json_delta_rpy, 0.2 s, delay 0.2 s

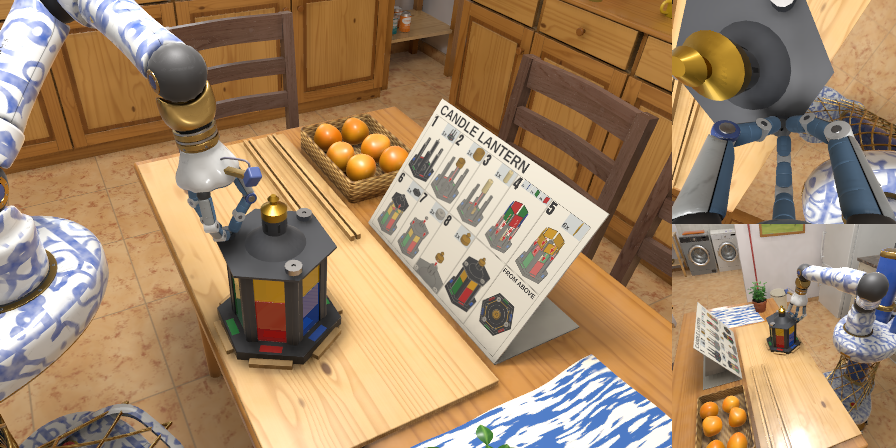R 303 -251 210, 7 -14 -99, -90 42 -13, 13, tips 0 -13 143, 11 5 143, -16 9 145. Base. Camera -147 -806 763, 63 48 -61, 62 -78 3

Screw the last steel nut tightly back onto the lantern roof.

{"arm": {"position": {"x": -0.5, "y": 0.0, "z": 3.7}, "rotation": {"roll": 0.2, "pitch": 0.2, "yaw": 0.9}, "grip": 0.13, "thumb": {"thumb_x": 0.0, "thumb_y": -1.1, "thumb_z": 0.2}, "index": {"index_x": 0.6, "index_y": 1.2, "index_z": 0.6}}}
